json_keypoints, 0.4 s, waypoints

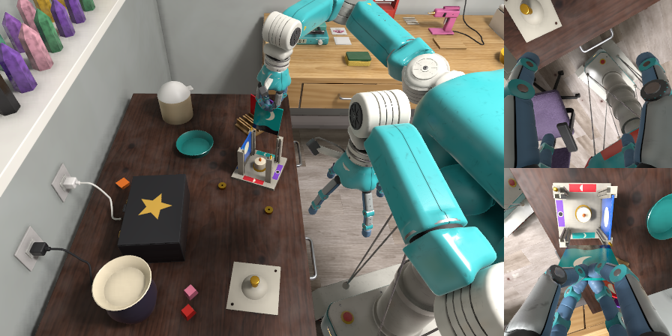R 382 -432 210, 7 -6 -100, 12 -99 6, 2, tips 0 -7 123, 8 0 122, 0 9 122, -9 0 123. L 350 -60 244, 0 0 -100, 0 -100 0, 126, tips 0 73 123, 73 0 123, 0 -73 123, -73 0 123. Camera 650 272 775, -20 -65 -73, -96 29 1
{"right": {"points": [373.8, -425.3, 329.7, 380.9, -420.9, 209.4, 383.6, -443.1, 210.9], "thumb": [0.0, -6.8, 122.8], "index": [7.7, 0.0, 122.1], "middle": [0.0, 9.0, 122.5], "ring": [-9.1, 0.0, 122.6]}, "left": {"points": [349.8, -60.4, 364.4, 349.6, -133.5, 244.4, 349.6, 12.6, 244.4], "thumb": [0.0, 72.7, 123.1], "index": [72.8, 0.0, 123.1], "middle": [0.0, -72.8, 123.1], "ring": [-72.8, 0.0, 123.1]}}

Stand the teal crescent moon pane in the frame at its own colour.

{"right": {"points": [373.9, -424.5, 320.9, 381.2, -421.1, 200.8, 383.5, -440.9, 202.0], "thumb": [1.0, 8.1, 113.9], "index": [-7.3, 0.0, 113.1], "middle": [3.0, -9.0, 112.5], "ring": [10.9, 0.0, 109.7]}, "left": {"points": [349.5, -60.1, 364.5, 349.4, -133.2, 244.4, 349.4, 12.9, 244.5]}}
